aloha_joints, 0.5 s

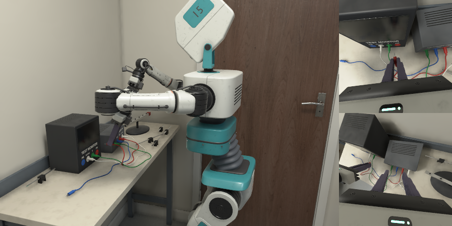R joints 75 24 -49 90 -103 98 39, 541 -51 222, 19 40 -89, 35 -88 -32, 50. L joints 94 41 -98 118 66 -86 93, 485 174 104, 39 11 -91, 25 -97 -1, 10. Torso joints 332. Base. Camera -253 1155 561, 39 -89 -25, -91 -41 1
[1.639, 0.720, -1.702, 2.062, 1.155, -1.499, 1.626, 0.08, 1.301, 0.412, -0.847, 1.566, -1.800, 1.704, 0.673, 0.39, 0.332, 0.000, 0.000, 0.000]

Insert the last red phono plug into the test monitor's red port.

[1.547, 0.704, -1.778, 1.949, 1.037, -1.323, 1.506, 0.00, 1.302, 0.412, -0.846, 1.565, -1.799, 1.705, 0.673, 0.39, 0.331, 0.000, 0.000, 0.000]
